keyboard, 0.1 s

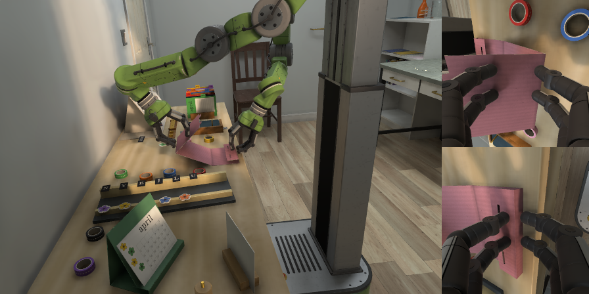R 25 481 1098, -53 84 -5, 84 53 7, 12, tips 19 -14 146, 18 14 146, -18 15 147, -18 -14 147. L -170 396 1018, 55 83 5, -83 55 -7, 45, tips 18 31 146, 18 -30 146, -18 -30 146, -18 31 146. Base. Camera 503, -3 40 92, 100 7 0

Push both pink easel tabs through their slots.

R> ring 0 0 -1 L> d5 r1
